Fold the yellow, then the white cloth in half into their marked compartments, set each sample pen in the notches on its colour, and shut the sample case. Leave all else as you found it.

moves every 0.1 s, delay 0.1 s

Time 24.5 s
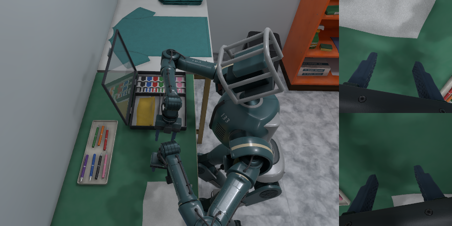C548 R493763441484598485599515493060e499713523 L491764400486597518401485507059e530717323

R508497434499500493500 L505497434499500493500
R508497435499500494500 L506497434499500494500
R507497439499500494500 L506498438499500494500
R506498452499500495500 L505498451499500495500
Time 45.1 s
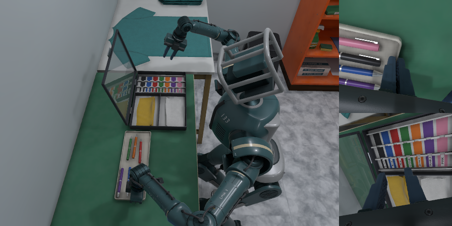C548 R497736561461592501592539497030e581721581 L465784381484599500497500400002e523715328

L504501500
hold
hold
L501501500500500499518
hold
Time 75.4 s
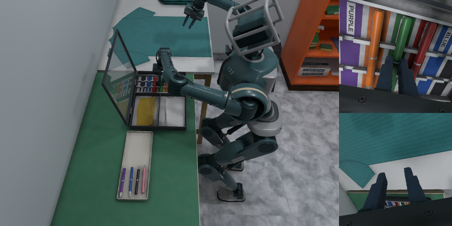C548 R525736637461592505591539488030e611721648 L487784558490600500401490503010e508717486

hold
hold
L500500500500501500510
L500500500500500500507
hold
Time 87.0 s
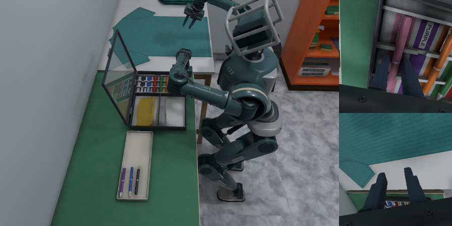C548 R525736637461592505591539488030e611721648 L513784558490599500401490503020e508715485

L499478498
L495474485e497482485
L491477468
L484485451
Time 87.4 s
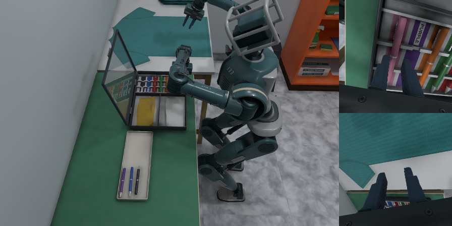C548 R525736637461592505591539488030e611721648 L512777556490599500401490503020e507710482

L481493439
L479498434e496495435
L479498433
L479498432
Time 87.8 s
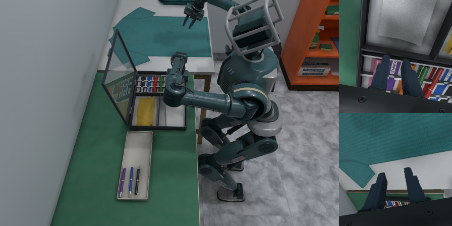C548 R525736637461592505591539488030e611721648 L505773532490599501401490503020e504707458

L479499432
L479499433
L479498434e525501440
L479498433e530500443
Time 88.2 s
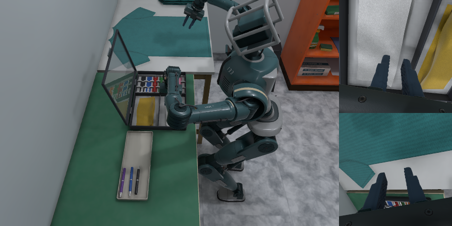C548 R525736637461592505591539488030e611721648 L497772504490599501401490503020e509708430

L479498434
L479499434
L478499433
L478500433499499499500
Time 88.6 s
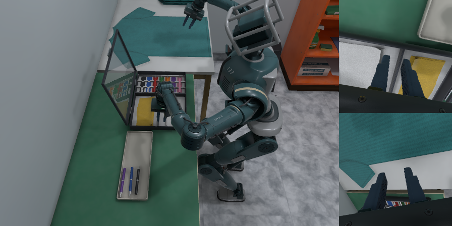C548 R525736637461592505591539488030e611721648 L488772476490600501401490503020e523710407

L478500433500499498500
L479501433500500498500e528505478
L479502434499500498500e521503485
L479502435499500497500e515503490
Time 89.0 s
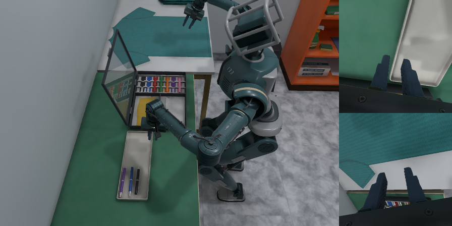C548 R525736637461592505591539488030e611721648 L479772447493600501400493502020e536714394

L479503434499499497500
L479502435499499497500
L480502438
L483501451499500498500
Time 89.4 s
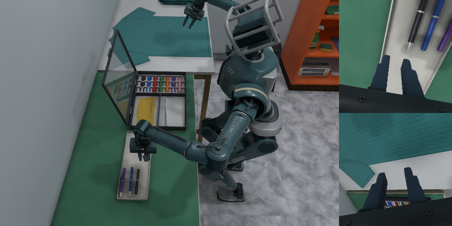C548 R525736637461592505591539488030e611721648 L471773420498600500400498501020e541715391

L489501468
L493500485
L497500495
L499500500
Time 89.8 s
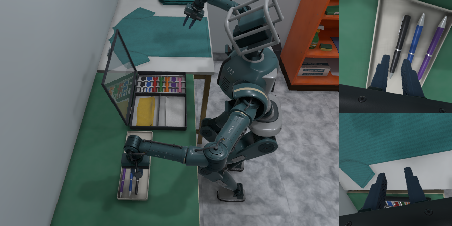C548 R525736637461592505591539488030e611721648 L466774404500600500400500501020e540716392

L500500501500500500500
hold
L500501500
L500505500
L500511500
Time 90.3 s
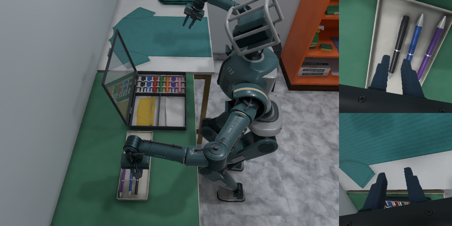C548 R525736637461592505591539488030e611721648 L466774404500600500400500501020e540716392

L500517500500501500500
L500521500e498501501
L500521500
L499516501
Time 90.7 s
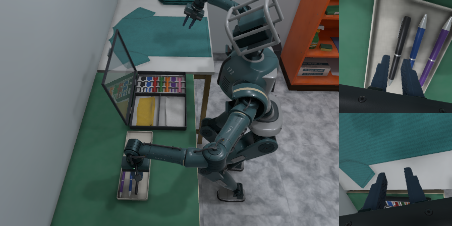C548 R525736637461592505591539488030e611721648 L466781404500600500400500502020e539717392

L500511501
L500507500
hold
L500501500
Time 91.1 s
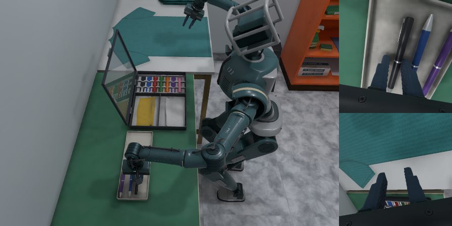C548 R525736637461592505591539488030e611721648 L466785404500600500400500502020e539718392

hold
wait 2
L500500500500500500480
hold
hold
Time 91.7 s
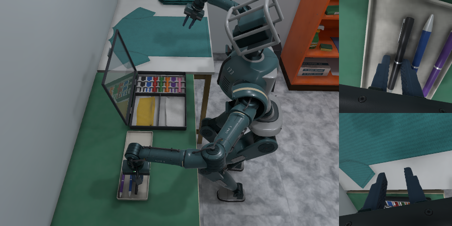C548 R525736637461592505591539488030e611721648 L466786404500600500400500502015e539718392

hold
hold
hold
L500491500
L500481501
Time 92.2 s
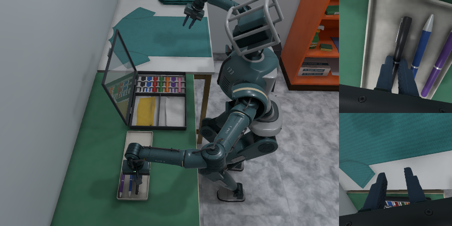C548 R525736637461592505591539488030e611721648 L466785404500600500400500502010e539718392

L500471509500500501500
L500469520500501502500
L499478539500501504500
L498489557500500506500
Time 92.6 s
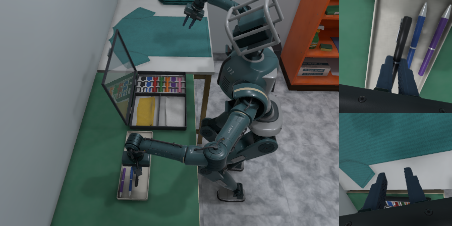C548 R525736637461592505591539488030e611721648 L466774410498600500400498503010e540716392

L498496568500500507500e487495509
L498497570501500507500e482494513
L499498569501500507500e478494517
L499499569501500506500e475494521
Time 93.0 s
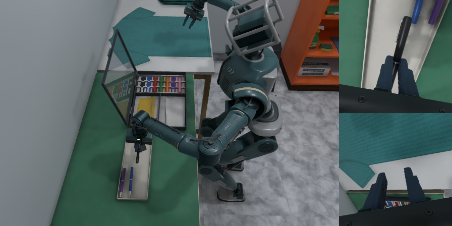C548 R525736637461592505591539488030e611721648 L465772438487599500401487502010e535714396

L498500570501501505500e471494527
L498500569501501504500e469493533
L498501568501500503500e469494537
L498501568500500503500e469494543
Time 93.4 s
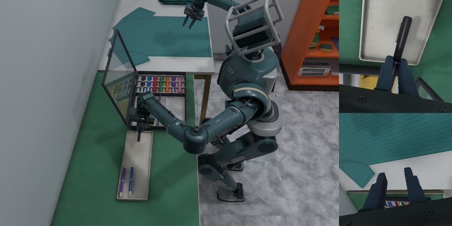C548 R525736637461592505591539488030e611721648 L464772467480598500402480503010e523711407

L498502569
L497502570
L497503570
L498503569e481500559
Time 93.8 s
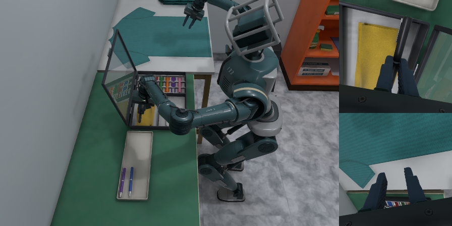C548 R525736637461592505591539488030e611721648 L462773496478598500402479503010e510710427

L498503568e486500562
L498502569e491502565
L497503569e496508568
L497502569e503508569
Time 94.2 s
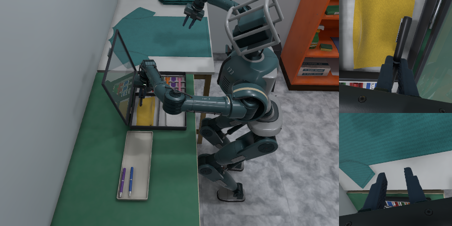C548 R525736637461592505591539488030e611721648 L461774525479598500402479503010e504711454

L497503566e510510569
L497502563e518511569
L497502550
L498501535
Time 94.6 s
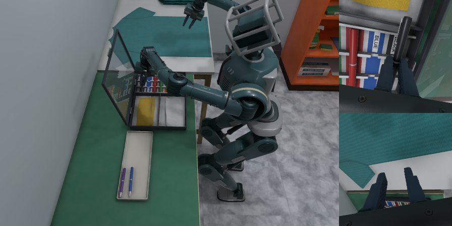C548 R525736637461592505591539488030e611721648 L461775553479598500402479503010e507715484

L498500518
hold
hold
hold
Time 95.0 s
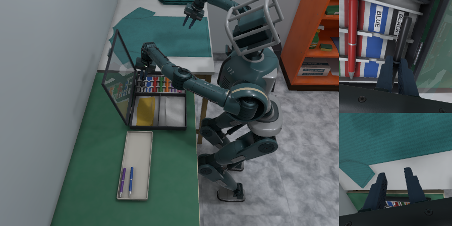C548 R525736637461592505591539488030e611721648 L460775559478598500402478503010e513717497

hold
hold
L499505499
L499509498
L499514498501500500500
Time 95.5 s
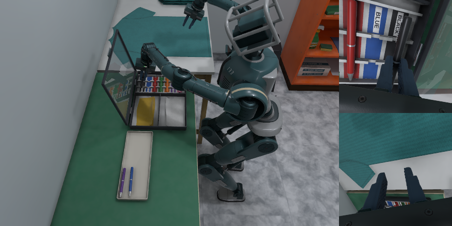C548 R525736637461592505591539488030e611721648 L460777559479598500402479503010e513718496

L499515498
L499514499
L499511500
L500507500
